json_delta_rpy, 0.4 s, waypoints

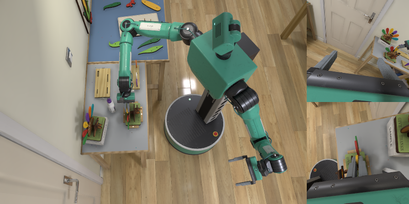R 587 -151 185, 26 46 -85, 87 -49 0, 5. L 319 521 403, 82 -35 -45, -29 -94 20, 110. Base. Camera 776 442 1734, -22 -33 -92, -85 53 1

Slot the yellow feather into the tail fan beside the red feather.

{"right": {"position": {"x": -0.6, "y": -1.8, "z": -10.7}, "rotation": {"roll": -0.3, "pitch": 0.0, "yaw": 0.0}, "grip": 0.00}, "left": {"position": {"x": -0.1, "y": -0.2, "z": 0.2}, "rotation": {"roll": 0.0, "pitch": -0.1, "yaw": 0.0}}}
